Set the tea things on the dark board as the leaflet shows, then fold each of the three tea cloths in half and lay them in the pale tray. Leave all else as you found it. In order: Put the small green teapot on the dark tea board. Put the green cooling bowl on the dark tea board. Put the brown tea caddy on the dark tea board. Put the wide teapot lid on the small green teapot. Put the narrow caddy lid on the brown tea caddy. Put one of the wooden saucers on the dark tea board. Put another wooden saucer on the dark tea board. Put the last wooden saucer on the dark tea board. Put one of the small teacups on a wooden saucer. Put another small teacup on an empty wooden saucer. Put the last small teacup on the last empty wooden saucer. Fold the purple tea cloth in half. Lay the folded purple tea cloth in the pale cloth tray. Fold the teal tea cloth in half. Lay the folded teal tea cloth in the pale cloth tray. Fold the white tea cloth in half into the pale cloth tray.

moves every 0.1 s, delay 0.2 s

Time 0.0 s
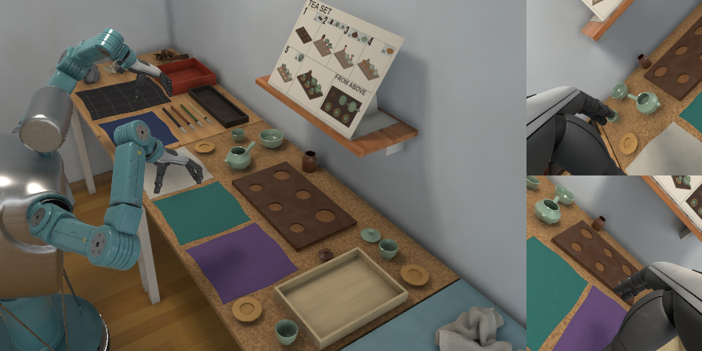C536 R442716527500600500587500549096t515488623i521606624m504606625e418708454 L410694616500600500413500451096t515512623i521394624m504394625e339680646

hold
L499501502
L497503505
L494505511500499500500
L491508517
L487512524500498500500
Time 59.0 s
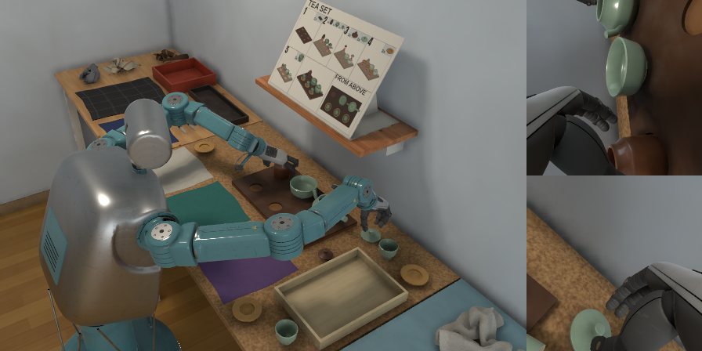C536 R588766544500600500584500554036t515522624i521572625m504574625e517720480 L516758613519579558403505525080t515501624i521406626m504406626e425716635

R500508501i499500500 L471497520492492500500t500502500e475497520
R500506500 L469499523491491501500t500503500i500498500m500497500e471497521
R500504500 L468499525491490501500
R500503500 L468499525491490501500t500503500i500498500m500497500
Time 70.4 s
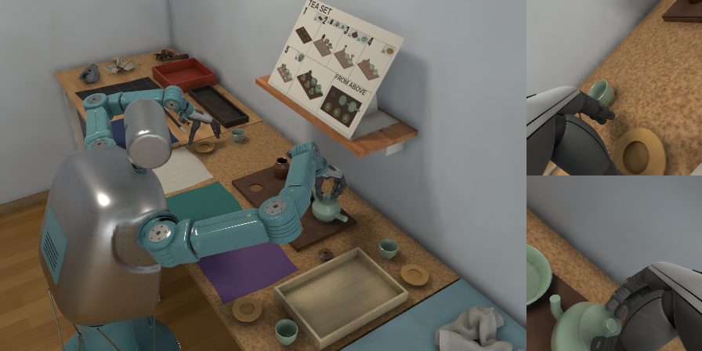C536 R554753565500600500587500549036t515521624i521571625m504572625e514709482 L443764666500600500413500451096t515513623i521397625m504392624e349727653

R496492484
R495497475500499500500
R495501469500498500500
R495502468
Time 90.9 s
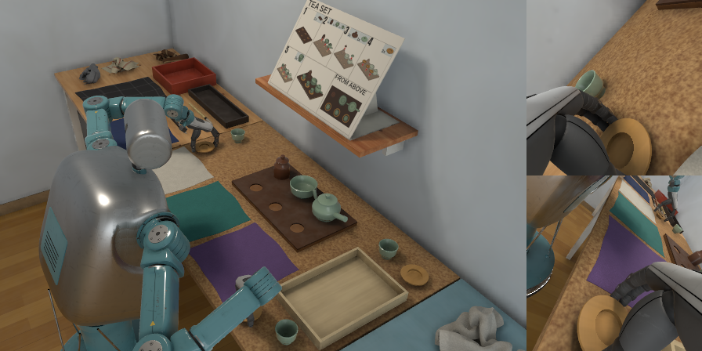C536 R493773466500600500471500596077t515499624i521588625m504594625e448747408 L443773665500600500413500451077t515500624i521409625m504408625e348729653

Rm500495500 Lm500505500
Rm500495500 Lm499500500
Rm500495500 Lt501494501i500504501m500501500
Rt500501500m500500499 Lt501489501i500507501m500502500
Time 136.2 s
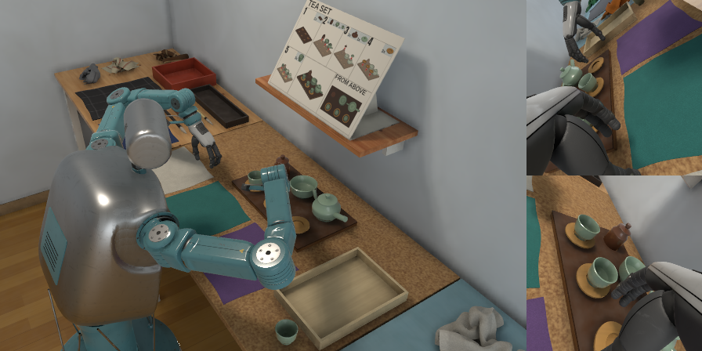C536 R514754546500600500526500597081t515499625i521595626m504595626e510716452 L451752609499600500419499558055t515488624i521418626m504417625e372723656

R502501457500494500500
R502501457499494500500
R503500457499494500500
R503501457499494500500
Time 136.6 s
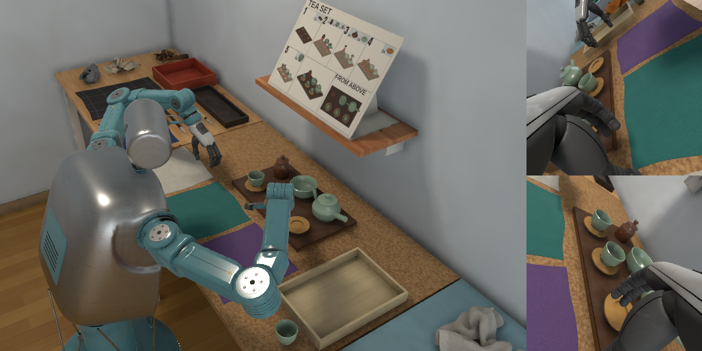C536 R515754527500600501517499599082t515499625i521595626m504595626e501722436 L451752609499600500419499558055t515488624i521418626m504417625e372723656

R503501457499494500500
R502501457499494500500
R502501457500493501500
R502501457500493501500t500499500i500501500m500501500e477513483
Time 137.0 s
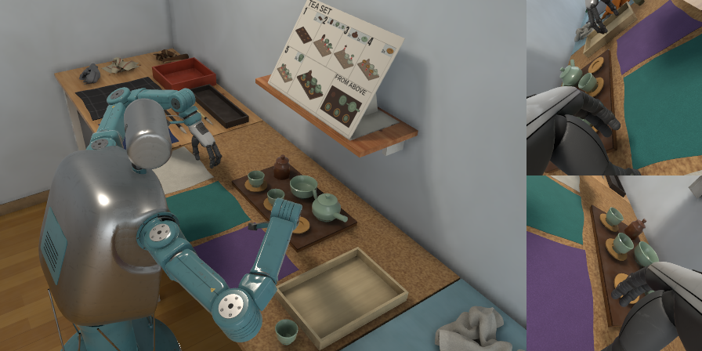C536 R517754509501600500508500600082t515499625i521595626m504595626e491728424 L451752609499600500419499558055t515488624i521418626m504417625e372723656

R503501457499494500500e479513486
R503501458499494500500e481511488
R502500457499494500500e482509490
R502501457499494500500e484509492
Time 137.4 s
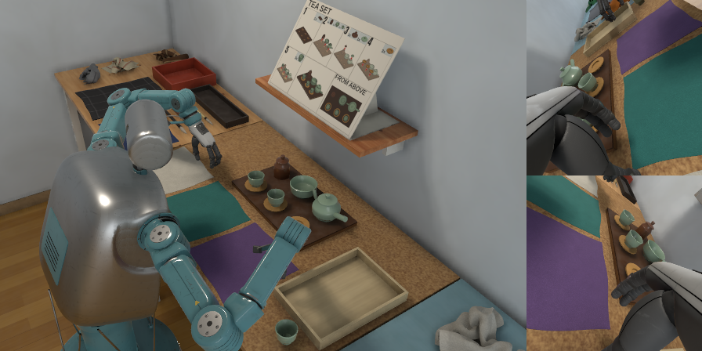C536 R518755491500600500499500600083t515498625i521596626m504596626e480733417 L451752609499600500419499558055t515488624i521418626m504417625e372723657

R503501458499494500500
R503501458499493500500
R501502459499493500500
R501504461499494500500
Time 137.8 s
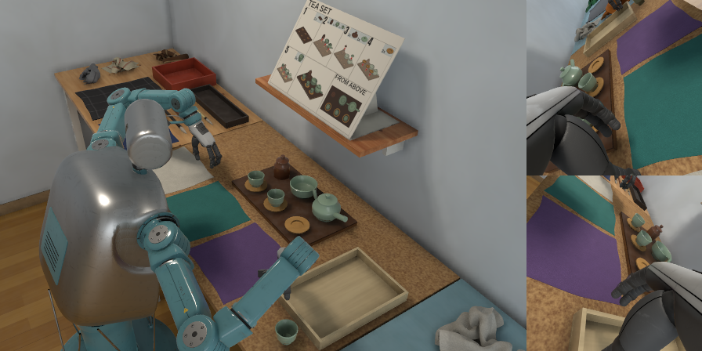C536 R519755473500600500490500599083t515498625i521596626m504596626e473737413 L451752609499600500419499558055t515488624i521418626m504417625e372723657

R501505466500495500500
R500506470500495500500
R499506474499495500500
R499506478499495500500
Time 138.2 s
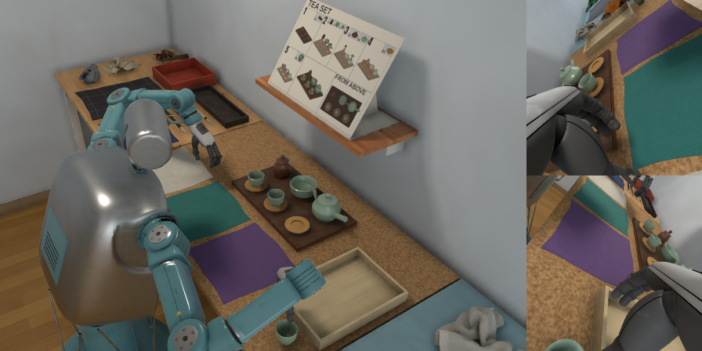C536 R519757457501600501481499598083t515498625i521596626m504596626e468738411 L451752609499600500419499558055t515488624i521418626m504417625e372723657

R499506483499496500500
R499505487499497500500
R500503491e498495499
R500501494500499500500e499494499
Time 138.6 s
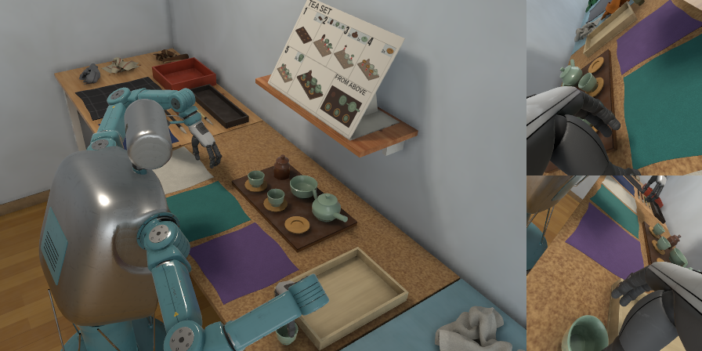C536 R519759449501600500475500597083t515498625i521596626m504596626e466738411 L451752609499600500419499558055t515488624i521418626m504417625e372723657

Re498495499
hold
hold
R500500500
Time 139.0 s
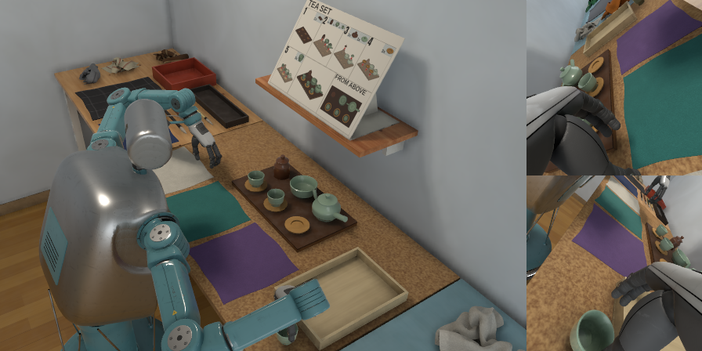C536 R519760446501600500473500596083t515498625i521596626m504596626e465737410 L451752609499600500419499558055t515488624i521418626m504417625e372723657

hold
R500501500
R500502500
R500504500
R500507500
R500509500t500501500i500499500
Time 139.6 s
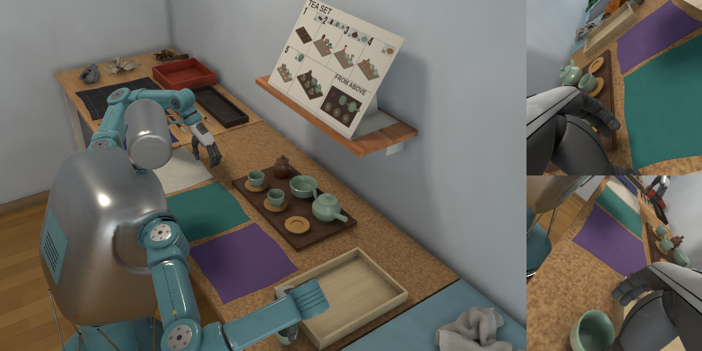C536 R519760447501600500473500596083t515498625i521596626m504596626e465737410 L451751609499600500419499558055t515488624i521418626m504417625e372723657

R500511500t500505501i500497501m500499500
R500511500t499500500i499500500m500500499
R500511500t500503500i500498500m500499499
R501509501t500507500i500496500m500498500
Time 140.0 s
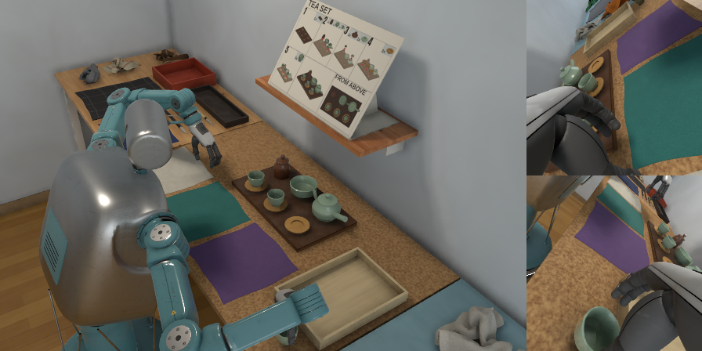C536 R519764447501600500473500596082t515499625i521595626m504596626e464737410 L451752609499600500419499558055t515488624i521418626m504417625e372723657

R500507500t500511501i500493501m500496501
R500505500t500497499i500502499m501500500
R500504500t500493499i500504499
Rm500502500
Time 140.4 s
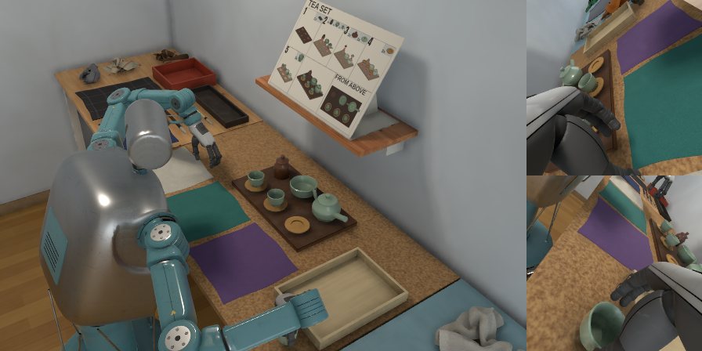C536 R519768447501600500473500596071t515506625i521591626m504593625e463737409 L451752609499600500419499558055t515488624i521418626m504417625e372723657

hold
Ri500501500
hold
hold
Rt500505500i500494500m500495500
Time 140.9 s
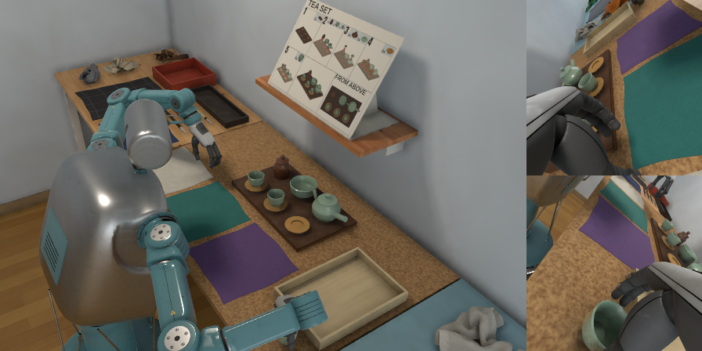C536 R519769447501600500473500596081t515499624i521595625m504595626e463737409 L451752609499600500419499558055t515488624i521418626m504417625e372723657

hold
Rt500505500i500495500m500495500
Rt500505500i500495500m500495500
Rt500505500i500494500m500495500
Rt500505500m500495500
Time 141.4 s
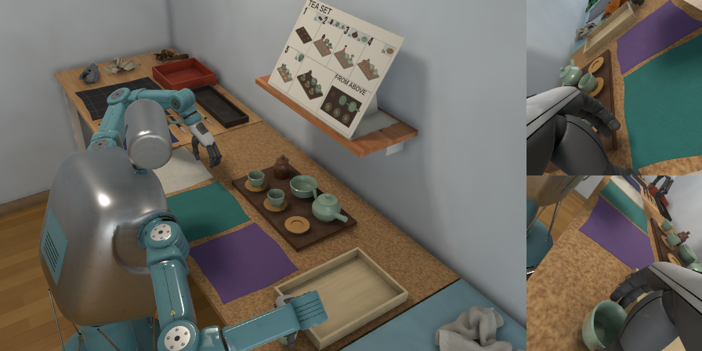C536 R519769447501600500473500596070t515504624i521589625m504589626e463737409 L451752609499600500419499558055t515488624i521418626m504417625e372723657

Rt500504500i500495500m500495500
Rt500504500i500495500m500495500
Rt500504500i500495500m500495500
Rt500504500i500495500m500494500
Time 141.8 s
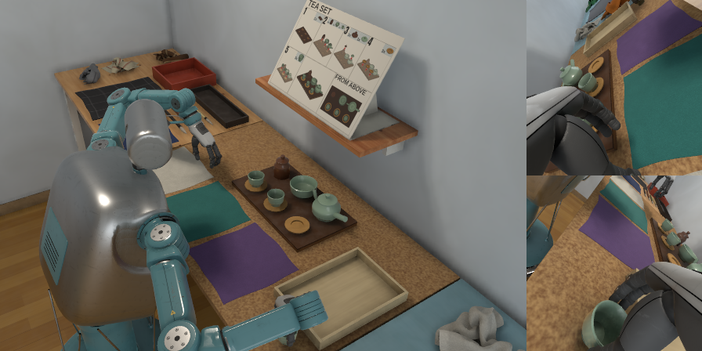C536 R519769447501600500473500596058t515509624i521582625m504583626e463737409 L451752609499600500419499558055t515488624i521418626m504417625e372723657

Rt500504500i500495500m500494500
Rt500499500i501500500m500494500
Rt500502500i500499500m500499499
Rt500508500i500497500m500499499
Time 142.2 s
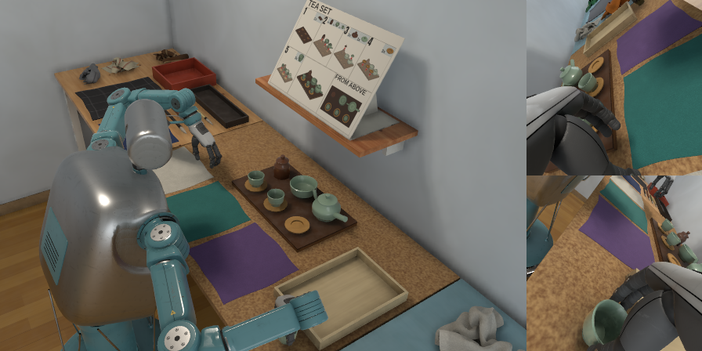C536 R519769447501600500473500596051t515512624i521577625m504577626e463737409 L451752609499600500419499558055t515488624i521418626m504417625e372723657

Rt500513499i500493499m500498499
Rt500513499m500496499
Rt500513498i500491499m500494499
hold
Ri499492499
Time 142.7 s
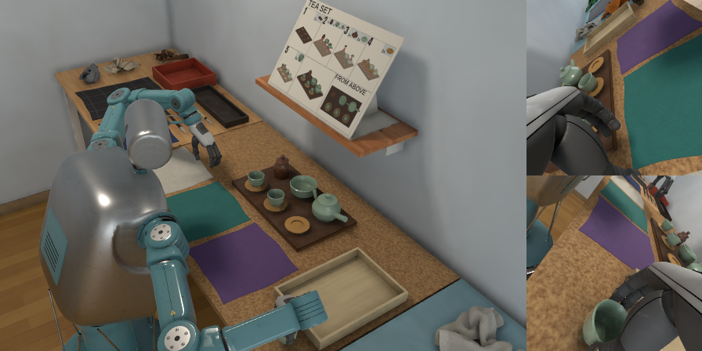C536 R519769447501600500473500596049t515514625i522577625m504577625e463737409 L451752609499600500419499558055t515488624i521418626m504417625e372723657

Rt501513499
hold
hold
R500498500
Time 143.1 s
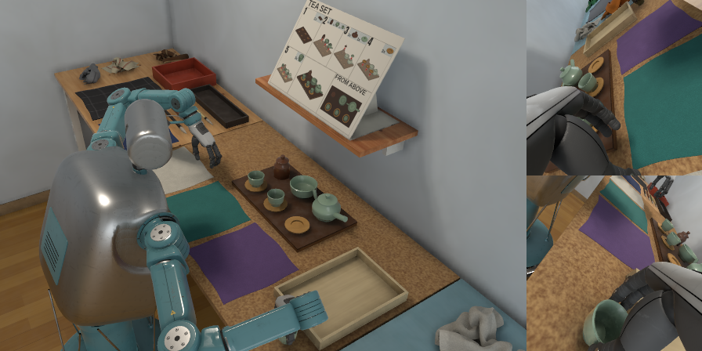C536 R519769447501600500473500596048t515514624i521576625m504577625e463737409 L451752609499600500419499558055t515488624i521418626m504417625e372723657

R500496500
R500492500
R500488500
R500484501
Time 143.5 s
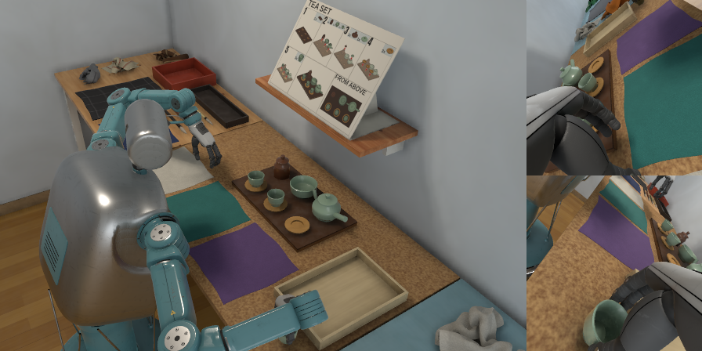C536 R519768447501600500473500596048t515513625i521576625m504576625e463737409 L451752609499600500419499558055t515488624i521418626m504417625e372723657

R500480502e507500502
R500479505e510499503
R500480509500501500500e510497503
R501487519500503501500e509498503
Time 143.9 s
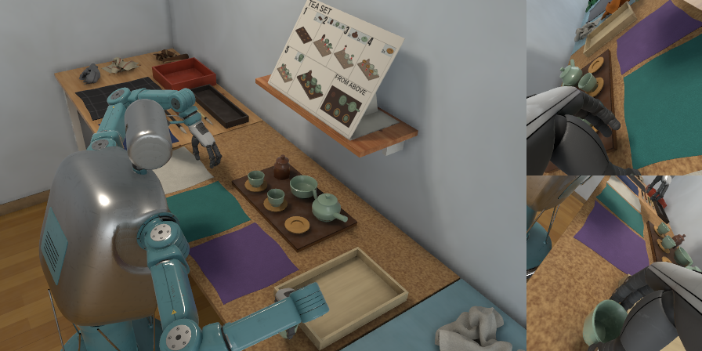C536 R519762447501600500473500596048t515513625i521576625m504576625e464737410 L451751609499600500419499558055t515488624i521418626m504417625e372723657

R503494528500504500500
R504498533500504500500
R504499534500503500500
R504500534500504500500
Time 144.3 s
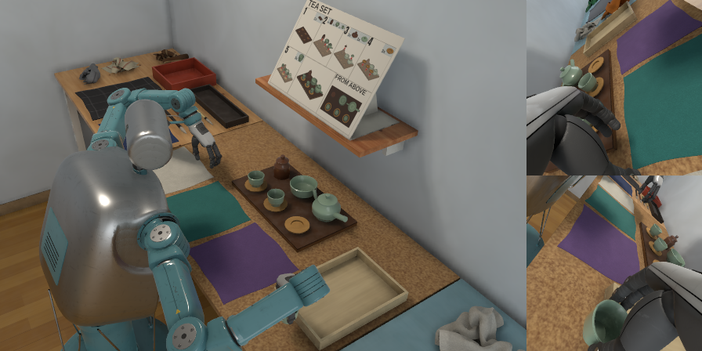C536 R519756453500600500476500597048t515513625i521576625m504576625e468736411 L451752609499600500419499558055t515488624i521418626m504417625e372723657

R504501534500504500500
R504501534501504500500
R504500534501504500500
R504500534501504500500
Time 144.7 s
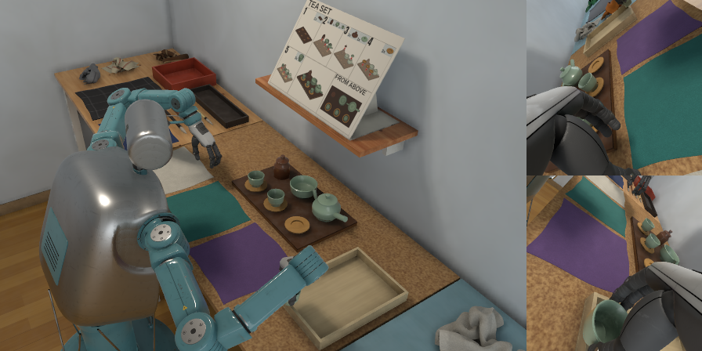C536 R521756469500600499482501598048t515513625i521576625m504576625e473734413 L451751609499600500419499558055t515488624i521418626m504417625e372723657

R504500534500504500500
R504500534500504500500
R504499534500504499500
R504499534501504499500
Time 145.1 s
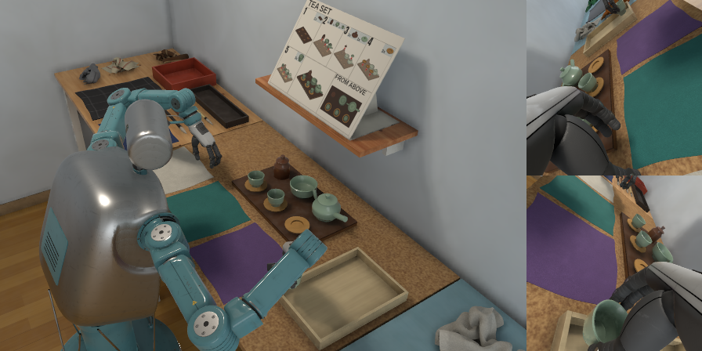C536 R522756481500600500487500599048t515513625i521576625m504576625e479732416 L451751609499600500419499558055t515488624i521418626m504417625e372723657

R504500534501504500500
R504500534501504500500
R504500534500504500500
R504500534500504500500
